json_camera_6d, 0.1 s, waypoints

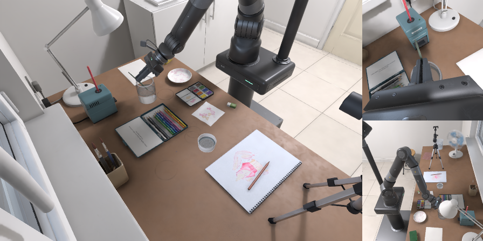R -190 -188 1019, -73 61 29, -32 -70 64, 4. Camera 754, -3 -67 -74
{"arm": {"position": [-0.190, -0.188, 1.019], "rotation": [-0.598, -0.375, -0.708, -0.324, -0.696, 0.642], "gripper": 0.004}}

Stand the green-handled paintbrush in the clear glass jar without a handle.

{"arm": {"position": [-0.189, -0.187, 1.021], "rotation": [-0.599, -0.374, -0.708, -0.324, -0.695, 0.642], "gripper": 0.017}}
